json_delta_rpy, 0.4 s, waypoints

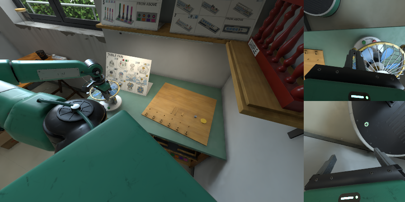R -82 -305 435, 0 1 -100, 64 77 1, 110. L 226 601 967, 0 0 -100, -21 98 0, 9. Base. Head 46 49. Camera 103 57 1469, 46 47 -75, 72 -70 0

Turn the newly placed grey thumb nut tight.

{"right": {"position": {"x": 0.4, "y": 0.2, "z": 0.2}}, "left": {"position": {"x": 1.9, "y": -0.2, "z": 0.7}, "rotation": {"roll": -0.1, "pitch": 0.0, "yaw": -2.6}, "grip": 0.09}, "base": {"forward": 0.2, "left": -0.2, "turn_left": 0.0}, "head": {"pan": -0.1, "tilt": 0.0}}
